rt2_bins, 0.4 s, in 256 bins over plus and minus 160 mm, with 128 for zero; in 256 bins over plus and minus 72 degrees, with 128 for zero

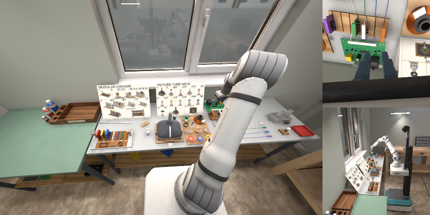R 581 -336 209, 19 -15 -97, -12 98 -18, 21. Base. Camera 4 145 771, 69 -4 -72, -5 -100 0

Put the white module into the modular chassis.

0 137 87 70 136 143 111 207 128 128 128
